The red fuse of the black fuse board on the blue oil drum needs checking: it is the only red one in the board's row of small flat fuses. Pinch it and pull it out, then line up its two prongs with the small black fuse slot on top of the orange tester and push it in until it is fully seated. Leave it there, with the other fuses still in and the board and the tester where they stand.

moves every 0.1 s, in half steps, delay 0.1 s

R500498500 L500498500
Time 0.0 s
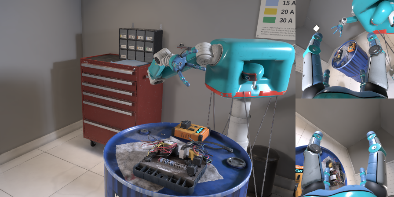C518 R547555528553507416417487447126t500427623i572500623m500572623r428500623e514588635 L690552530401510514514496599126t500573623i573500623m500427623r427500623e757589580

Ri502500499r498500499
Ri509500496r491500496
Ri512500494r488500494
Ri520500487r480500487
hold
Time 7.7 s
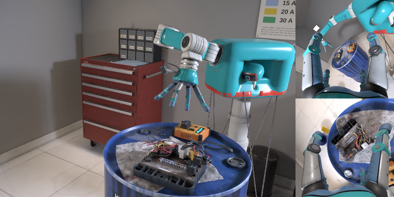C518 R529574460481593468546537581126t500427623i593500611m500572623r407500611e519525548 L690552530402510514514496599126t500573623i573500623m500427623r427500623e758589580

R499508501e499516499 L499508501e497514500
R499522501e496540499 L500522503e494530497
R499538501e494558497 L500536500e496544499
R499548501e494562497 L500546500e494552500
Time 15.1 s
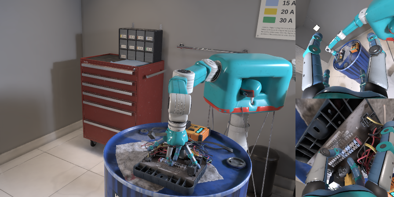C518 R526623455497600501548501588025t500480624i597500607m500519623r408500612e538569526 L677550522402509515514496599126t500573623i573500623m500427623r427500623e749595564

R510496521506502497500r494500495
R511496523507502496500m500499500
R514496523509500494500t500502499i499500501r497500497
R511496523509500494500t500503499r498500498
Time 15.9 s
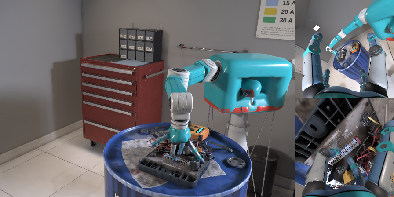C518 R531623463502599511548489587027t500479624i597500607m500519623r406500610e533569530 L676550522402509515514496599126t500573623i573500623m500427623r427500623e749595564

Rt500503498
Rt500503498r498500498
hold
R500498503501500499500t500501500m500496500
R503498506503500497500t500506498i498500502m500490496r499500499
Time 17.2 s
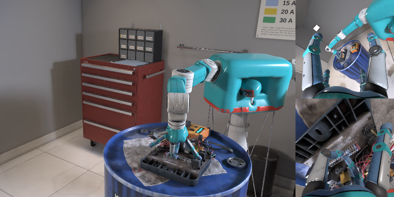C518 R527622464503598518536482591006t500488620i594500611m500508619r409500613e537569527 L676550522402509515514496599126t500573623i573500623m500427623r427500623e749595564

R467498521501504499500t500495504i503500497m500509505
R474498520503510497500t500496503
R483498517504512496500i503500497m500507503
R494500514506512494500m500505501
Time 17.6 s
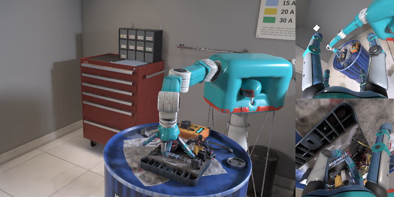C518 R521622468505598518538481590013t500485623i594500611m500512622r404500609e534569529 L676550522402509515514496599126t500573623i573500623m500427623r427500623e749595564

R501500513507510496500m500504501
R503498509507506496500
R503498506m500505502
R503498503501500499500
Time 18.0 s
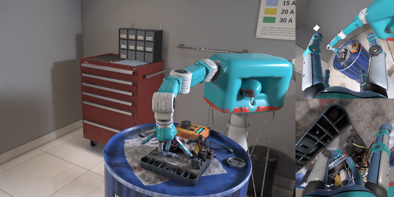C518 R520622470510597523544475586015t500485623i594500611m500514622r404500609e536570527 L676550522402510515514496599126t500573623i573500623m500427623r427500623e749595564

hold
Rm500504501
hold
hold
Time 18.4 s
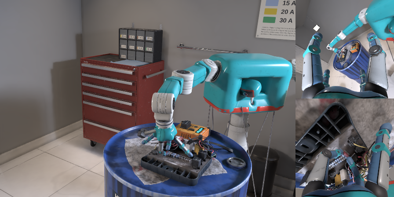C518 R521622470510597524544474586017t500485623i594500611m500515623r404500609e537570527 L676550522402509515514496599126t500573623i573500623m500427623r427500623e749595564

R500498503
R499498504500504500500
R499500504501506499500
R499502504
R501502501
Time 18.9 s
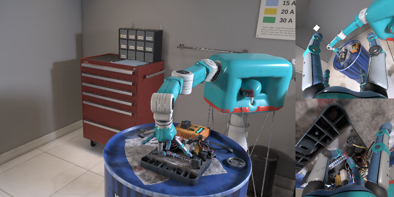C518 R520623470511596524546473585017t500485623i594500611m500516623r404500609e537570526 L676550522402510515514496599126t500573623i573500623m500427623r427500623e749595564

R500504503
R500504503
hold
R499504499m500503502
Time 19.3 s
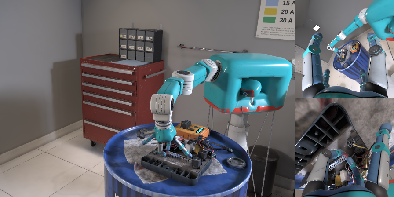C518 R520623471512596524546473585017t500485623i594500611m500516623r404500609e537571527 L677550522402509515514496599126t500573623i573500623m500427623r427500623e749595564

R500498500
hold
hold
hold
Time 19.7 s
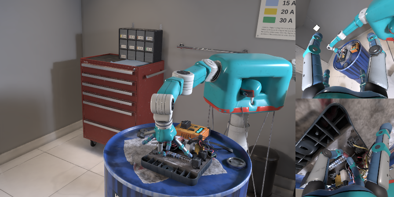C518 R520623471512596524546473585018t500485623i594500611m500516623r404500609e537570527 L676550522402509515514496599126t500573623i573500623m500427623r427500623e749595564

Rm500502501
hold
hold
hold
hold
hold
Rm500501501
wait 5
Rr508500506
Rr515500511
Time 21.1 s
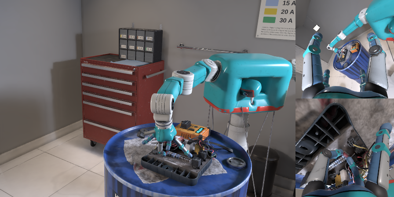C518 R521623471512596524546473585017t500485623i594500611m500515624r404500609e537570527 L677550522402509515514496599126t500573623i573500623m500427623r427500623e749595564

Rr512500509
Rr511500506
Rr506500503
Rr504500502
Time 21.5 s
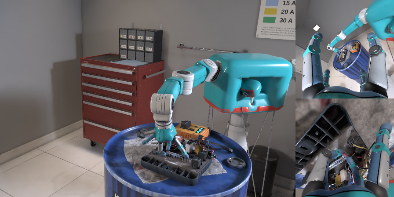C518 R521623471512596524546473585017t500485623i594500611m500515624r420500620e537570527 L677550522402509515514496599126t500573623i573500623m500427623r427500623e749595564

Rr506500502
hold
Rr504500501
Rr501500500
Rr499500500
Rm501501500r499500500
Rm501502500
Rm501502500
R497500500500500503500m502501501
R500500500503500506500m502501501r500500499
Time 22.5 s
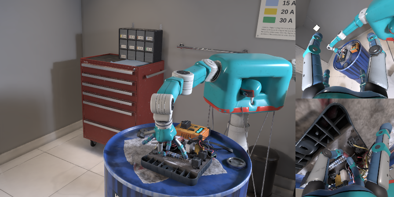C518 R520623471512596524546473585017t500485623i594500611m500516623r421500620e537570527 L676550522402509515514496599126t500573623i573500623m500427623r427500623e749595564

R500502500506500509500m502501501
R501502501506504509500m502502500
R503502503503506506500r506500503
R500504506501506504500
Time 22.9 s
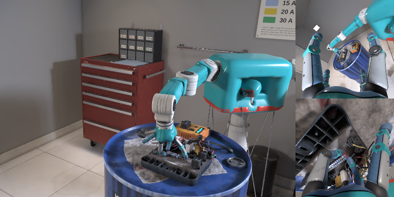C518 R521623471509596527548473584017t500485623i594500611m500515624r420500618e541570525 L677550522402509515514496599126t500573623i573500623m500427623r427500623e749595564

R501504504500506503500m500503501
Rr506500503
hold
hold
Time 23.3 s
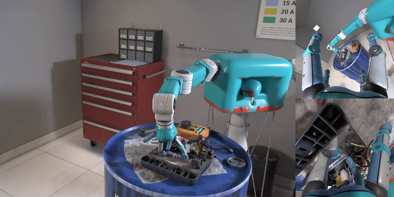C518 R521623471510596526550473582015t500485623i594500611m500513622r420500619e536570527 L676550522402509515514496599126t500573623i573500623m500427623r427500623e749595564

R501504504503506506500
R501504504501508504500
R501506504501506501500
R500508503500504500500
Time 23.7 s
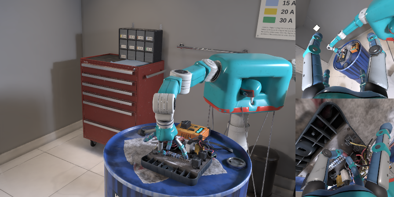C518 R521623472510596526552473581014t500485623i594500611m500512622r420500619e535570528 L677550522402509515514496599126t500573623i573500623m500427623r427500623e749595564

hold
R499508501499502501500
hold
hold
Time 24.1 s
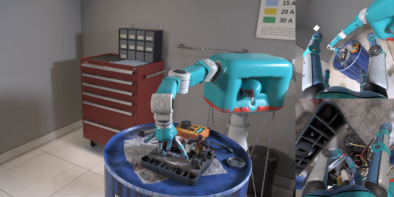C518 R521623472513596524552473581013t500485623i594500611m500512622r420500618e533570529 L677550522402509515514496599126t500573623i573500623m500427623r427500623e749595564

hold
hold
hold
R501506501503504503500
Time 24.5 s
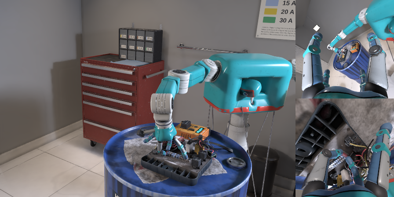C518 R521623472513596524552473581014t500485623i594500611m500512622r420500619e533570529 L677550522402509515514496599126t500573623i573500623m500427623r427500623e749595564

R503508503
R501508504501504504500
Rm500506503
R501508501m500507503
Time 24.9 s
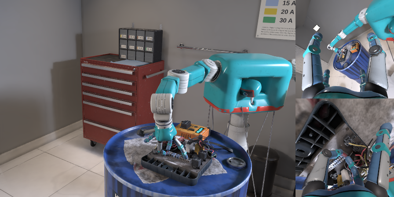C518 R521623472513596524554473580012t500485623i594500611m500511621r420500618e533570530 L677550522402509515514496599126t500573623i573500623m500427623r427500623e749595564

hold
Rm500508503
hold
Rr505499503
R501506501503502506500r505499503
R501504501504502507500m500509504r505499503
R501506501504502507500r506499503
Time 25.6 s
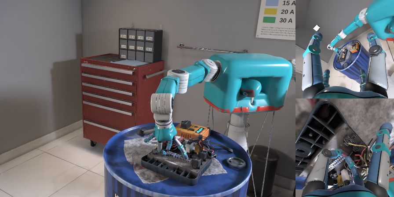C518 R521623472513596524554473579012t500485623i594500611m500511621r419500619e532570530 L677550522402509515514496599126t500573623i573500623m500427623r427500623e749595564

Rr506499503
R503506500m500505502
hold
Rm500508501
Rm500511500
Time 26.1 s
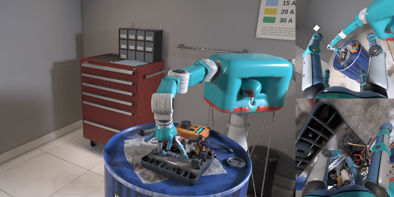C518 R521623472512596525555473579013t500485623i594500611m500511622r419500619e533570529 L676550522402509515514496599126t500573623i573500623m500427623r427500623e749595564

Rm500510500
Rm500511502
Rm500508503
Rm500505503
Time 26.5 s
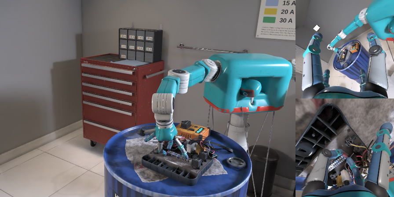C518 R521623472512596525555473579017t500485623i594500610m500515621r419500619e533570529 L677550522402509515514496599126t500573623i573500623m500427623r427500623e749595564

hold
hold
hold
hold
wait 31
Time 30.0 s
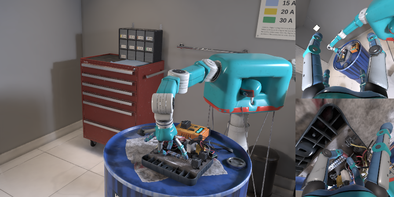C518 R521623472512596525555473579017t500485623i594500610m500515622r419500619e533570529 L677550522402509515514496599126t500573623i573500623m500427623r427500623e749595564

R501508501506500509500
R501508501507502510500
R503508503506504509500
R504512504504506507500
R501514504503506506500m500505501
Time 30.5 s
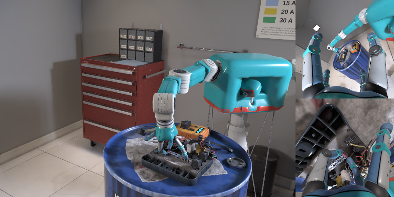C518 R521623473511596526556473578017t500485623i594500610m500515622r418500618e533570529 L677550522402509515514496599126t500573623i573500623m500427623r427500623e749595564

R501514501501504504500
R501516501501502501500
R501516501
hold
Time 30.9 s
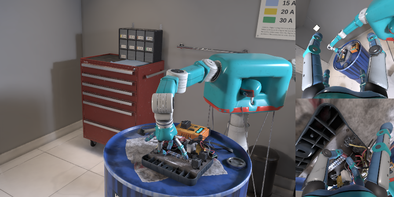C518 R522623473513596524557473578015t500485623i594500610m500514621r418500618e531570531 L677550522402509515514496599126t500573623i573500623m500427623r427500623e749595564

Rt500499500m500509503
Rm500515504
Rm500519505
Rm500513503
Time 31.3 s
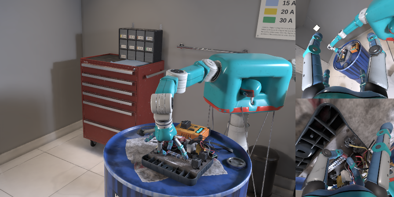C518 R521624473514596524556473578017t500485623i594500610m500515622r418500618e531570531 L677550522402509515514496599126t500573623i573500623m500427623r427500623e749595564

Rm500509502r508500504
Rm500511503
R503512500m500513503
R504512499m500516504
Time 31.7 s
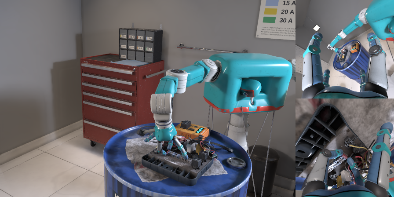C518 R521624473514596524556473578019t500485623i594500610m500517622r417500618e531570531 L676550522402509515514496599126t500573623i573500623m500427623r427500623e749595564

R507512499m500518504
R507512499m500519504
Rm500516503
Rm500506501
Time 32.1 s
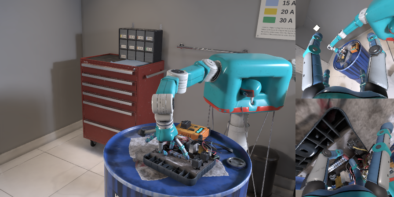C518 R522624472514596524556473578028t500485623i594500610m500527625r417500617e532571530 L677550522402509515514496599126t500573623i573500623m500427623r427500623e749595564

Rm500499500
hold
hold
Rm500502500r509500504
hold
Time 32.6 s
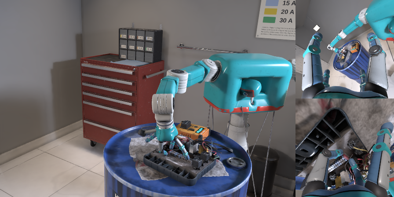C518 R522624472514596524556473578025t500485623i595500610m500524625r417500617e532570530 L677550522402509515514496599126t500573623i573500623m500427623r427500623e749595564

hold
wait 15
Rr509501505
Rr509501505
Rr509501505
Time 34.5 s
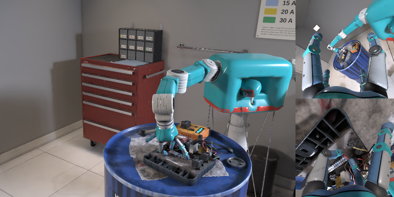C518 R522624472514596524556473578025t500485623i595500610m500524624r417500617e532570530 L677550522402509515514496599126t500573623i573500623m500427623r427500623e749595564

Rr509501505
Rr509501505
hold
Rr509501504
Rr509501504
R499504501503502506500t500497501m500494499r488500493
R497492500500500503500t500496501m500492499r486500491
R499486499501496501500m500493498r486500490
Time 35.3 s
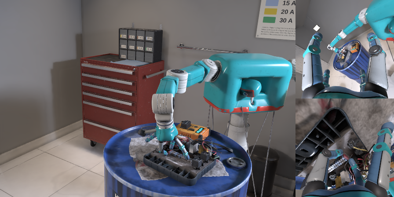C518 R522624472514596523557473578024t500485623i595500610m500523624r416500617e531570531 L677550522402509515514496599126t500573623i573500623m500427623r427500623e749595564

R500488497504492501500m500493498
R501496496503488500500r498500498
R500502494501488499500m500499500
R499504499500492500500t500501500m500502501
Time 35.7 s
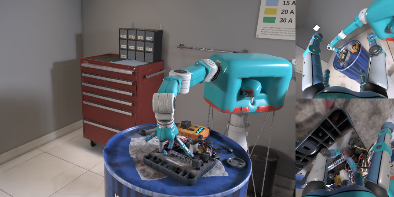C518 R522622471513596526552472581020t500482624i595500610m500515623r403500608e535570528 L677550522402509515514496599126t500573623i573500623m500427623r427500623e749595563

R499504501
R499502504m500503500
R503502506m500502500
R506502506t500499500
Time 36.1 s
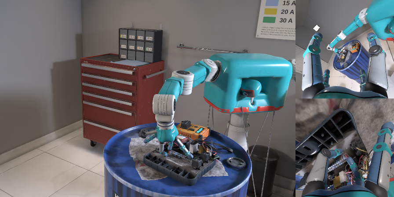C518 R522623471512596526549472582020t500483623i595500610m500517623r405500610e537571527 L676550522402509515514496599126t500573623i573500623m500427623r427500623e749595564

R503500506t500498500
hold
Rt500498501
Rt500498501m500502501
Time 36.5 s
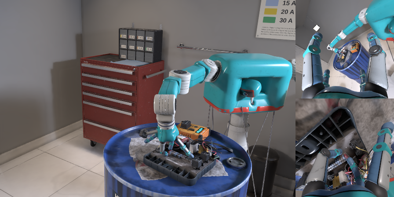C518 R523623472512596526549472582021t500483623i595500610m500517623r405500610e534570529 L677550522402509515514496599126t500573623i573500623m500427623r427500623e749595564

hold
hold
Rt500497501
hold
Rm500502501
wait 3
Rt500497502
hold
hold
R501498501m500502500
R501498504
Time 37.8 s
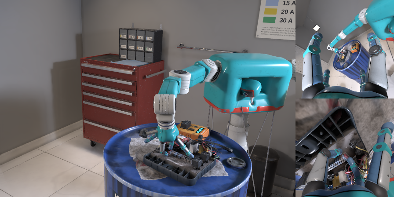C518 R523623472512596526549472582022t500483623i595500610m500518624r405500610e534570529 L677550522402509515514496599126t500573623i573500623m500427623r427500623e749595564

R503498506t500496501
Rm500501500
hold
hold
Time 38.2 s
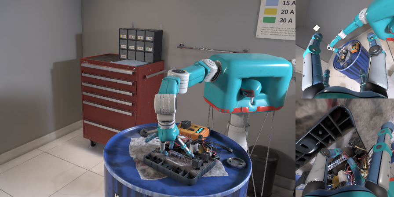C518 R523623472512596526549472582024t500481624i595500610m500519623r405500610e533570530 L676550522402509515514496599126t500573623i573500623m500427623r427500623e749595564

Rt500499500r502500502
Rr511500509
Rr510500507
Rt500499501r508500506
Rr507500504
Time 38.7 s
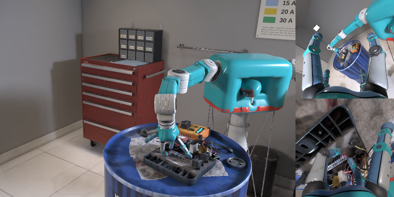C518 R523623472512596526549472582024t500481623i595500610m500519623r413500616e533570530 L676550522402509515514496599126t500573623i573500623m500427623r427500623e749595564

Rr507500503
Rr504500502
Rr505500502
Rr507500503
hold
Rr505500502
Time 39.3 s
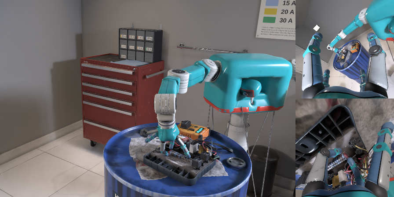C518 R523623472512596526549472582024t500481624i595500610m500519623r420500619e533570530 L676550522402509515514496599126t500573623i573500623m500427623r427500623e749595564

Rr503500501
Rr502500501
R500500503501500501500r502500501
R500502503501500507500
R500504503503500511500r502500501
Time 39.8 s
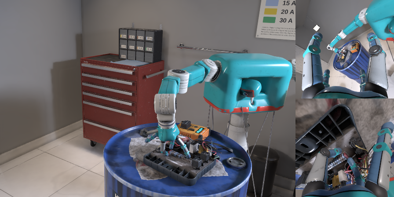C518 R523623472512596526549472583024t500481624i595500610m500519623r420500619e533570530 L677550522402509515514496599126t500573623i573500623m500427623r427500623e749595564

R501504504503504511500r506500503
R501506504504506507500
R503508506504508504500
R503508506503508503500
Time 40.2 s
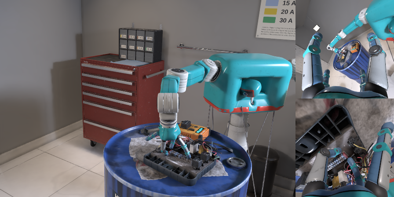C518 R524622473508596526551474582025t500480624i595500610m500518623r419500618e532570530 L677550522402509515514496599126t500573623i573500623m500427623r427500623e749595564

R503508506503508506500
R503508506503508506500
hold
hold
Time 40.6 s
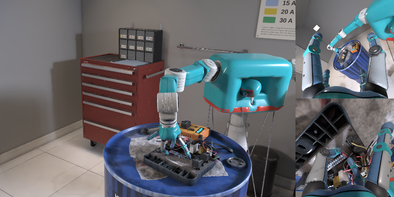C518 R524623474510596525556473579024t500480624i595500610m500517623r419500618e529569532 L677550522402509515514496599126t500573623i573500623m500427623r427500623e749595564

hold
R499506499503498506500
R497508497503492506500
R497508494504490504500
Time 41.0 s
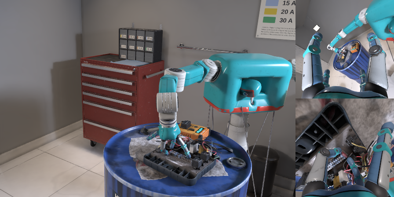C518 R524623474510596525555473579024t500480624i595500610m500517622r419500618e529569532 L677550522402509515514496599126t500573623i573500623m500427623r427500623e749595564

R496508496504492504500
R499508499501496504500
R499508501r507500503
hold
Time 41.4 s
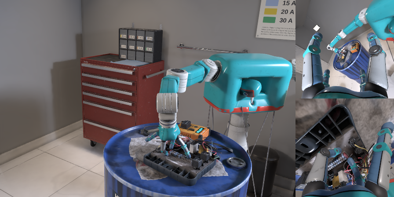C518 R523623472510596525550474582025t500480624i595500610m500519623r419500619e531570531 L677550522402509515514496599126t500573623i573500623m500427623r427500623e749595564

hold
R499506501506500509500
R500502500507498510500
R500504500508498509500
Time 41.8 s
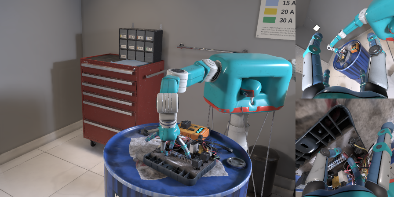C518 R523623472509596525550474582025t500480624i595500610m500519623r419500618e532570530 L677550522402509515514496599126t500573623i573500623m500427623r427500623e749595564

R499506499506496506500
R497508500501496504500
R497512503500498503500
R497512503499500501500
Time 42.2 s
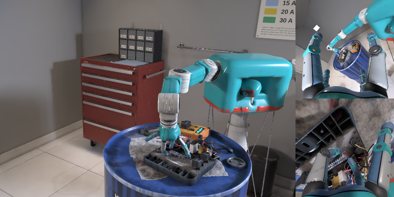C518 R523622472508596526548474583026t500480624i595500610m500519623r420500619e534570529 L677550522402509515514496599126t500573623i573500623m500427623r427500623e749595564

R497512503497500503500
R499510501499500504500
hold
R500508503
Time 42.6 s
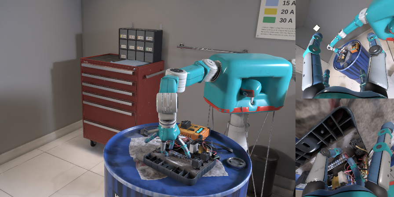C518 R523623472509597523548476584025t500480624i595500610m500519623r419500618e530570531 L677550522402509515514496599126t500573623i573500623m500427623r427500623e749595564

hold
hold
R499508504503504506500
R501508507501508507500
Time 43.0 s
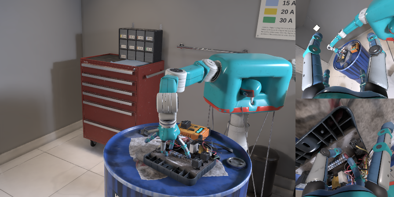C518 R523623472509597523548476584025t500480624i595500610m500519623r420500619e530570531 L677550522402509515514496599126t500573623i573500623m500427623r427500623e749595564

R503508509499510507500
R504510507499510507500
R504510507499510507500
R503508506499510507500
